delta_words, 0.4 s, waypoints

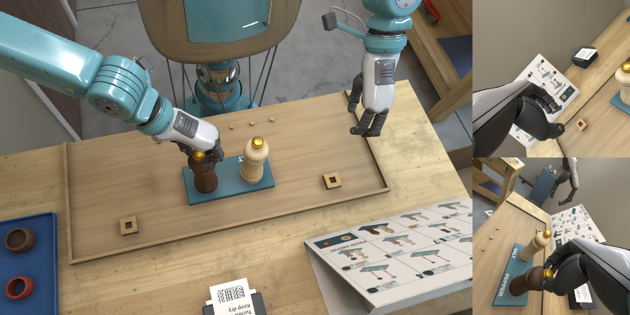R -49 616 284, -1 100 0, 97 1 -22, 17, tips 15 30 124, 24 60 125, 6 62 125. L 249 571 342, 0 100 0, -13 0 99, 31, tips 15 -24 124, 24 -70 125, 7 -70 125. Base. Camera 819, 3 91 41, 100 -4 0

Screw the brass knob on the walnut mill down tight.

R away 2 cw 33 close 15t502515496i499494498m500491497 L up 1 open 1t501500500i500500500m500500500 B500500500
